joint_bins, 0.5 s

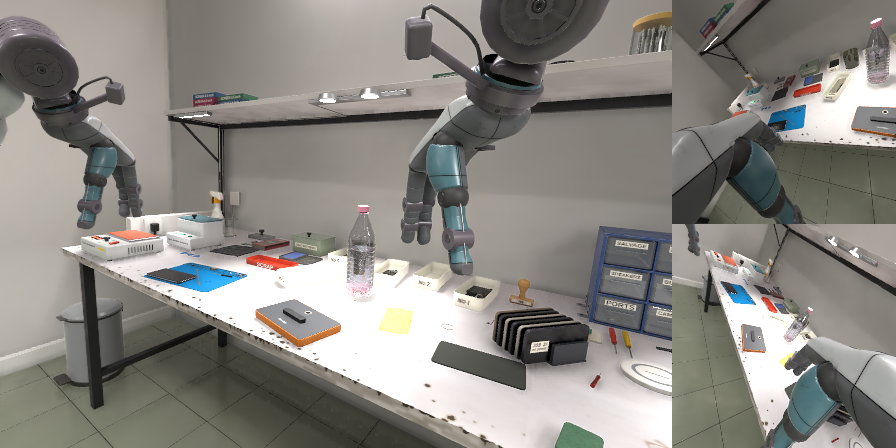R joints 37 137 -39 134 68 -10 57, 480 -499 282, 1 0 -100, 100 0 1, 119, tips 21 -14 152, 30 130 154, 6 130 155. L joints 83 20 -46 113 29 -109 53, 724 -3 272, 0 0 -100, -100 0 0, 119, tips 22 14 152, 30 -130 154, 6 -130 154. Torso joints 429. Base. Camera 101 -338 362, 98 -11 -16, -10 -99 4

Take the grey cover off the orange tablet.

129 128 127 128 128 129 128 255 128 128 128 128 128 128 128 128 128 128 128 128 129 128 127 128 255 128 128 128 128 128 128 128 128 128 128 192 157 111
